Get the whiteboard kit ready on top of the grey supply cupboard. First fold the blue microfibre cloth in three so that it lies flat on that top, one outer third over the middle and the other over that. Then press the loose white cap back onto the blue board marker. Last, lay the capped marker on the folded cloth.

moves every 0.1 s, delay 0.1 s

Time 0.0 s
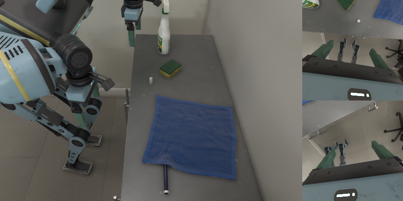C548 R454641367499600501485500401110e390591324 L487633453499600500485500401110e483589530

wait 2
R501500498500501500500
R501500494500502499500
R501500491501503498500e493506497
R501500488502503498500e491507497
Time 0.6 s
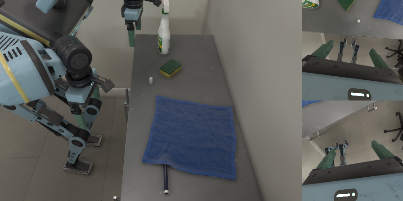C548 R455641364501600501482501402110e389592323 L487633453499600500485500401110e483589530

R502501485502504498500e490509496
R503502482501506497500e490512495
R503503479502506497500e489515495
R502505477503506497500e488519494
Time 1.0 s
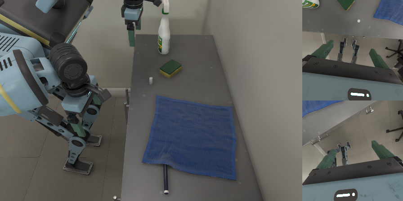C548 R456642357505600504475505403110e384597321 L487633453499600500485500401110e483589530

R502507476503507496500e489522494
R504508476503507496500e490522494
R504511477503506497500e493522495
R505514478504506498500e497525495
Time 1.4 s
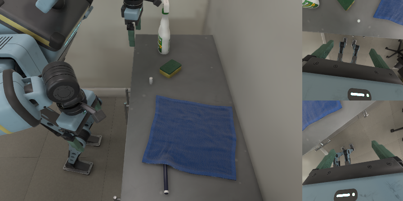C548 R458646347511599509466512407110e380608319 L487633453499600500485500401110e483589530

R507517480504505498500e500528495
R509519482504504498500e502530495
R511520486503503498500e506531495
R513521489503502499500e510528497
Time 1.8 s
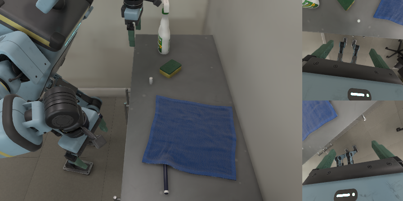C548 R462654339515598514460519410110e381621316 L487633453499600500485500401110e482589530

R516523493503500500500e515527498 Le500501501
R519523497502499500500e519525498
R521520500501498500500e522523500
R522520503500497501500e525521501
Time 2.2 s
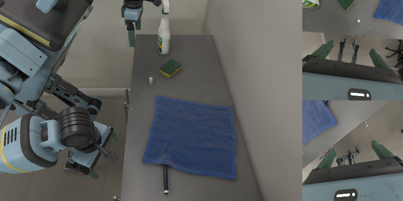C548 R469662337515597518461522411110e386629316 L487633453499600500485500401110e483589530

R524518506499496501500e526516502
R525515508498496501500e528512503
R525512509496495501500e528509504
R524509509495495500500e528506505
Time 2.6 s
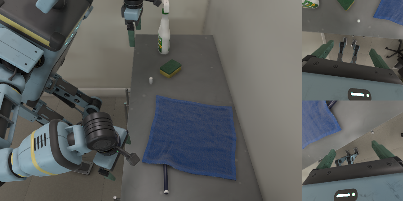C548 R481670341511598516467519407110e402638318 L487633453499600500485500401110e483589530

R523507509495495500500e526502505
R521505509495495501500e525498505
R520502509494495501500e525497506
R519500507494495500500e522497506
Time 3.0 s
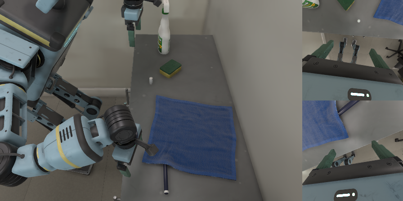C548 R490672345510599509474511404110e413638320 L487633453499600500485500401110e483589530

R516500506494496500500e520496506
R514499505495497500500e516495505
R512498505496497500500e513494504
R509498503496498500500e509496503
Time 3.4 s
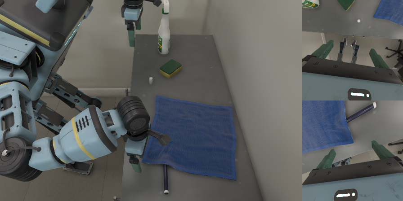C548 R497672347509600502480503402110e420636322 L487633453499600500485500401110e483589530

R506498502497498500500e508498503
R504499501498499500500e505498502
hold
hold
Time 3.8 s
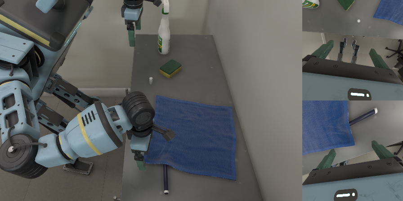C548 R498671348509600498481500402110e423635323 L487633453499600500485500401110e483589530

R500511500500500500460
R500523500500500500460
R499527500500499500460
R499523500500499499460
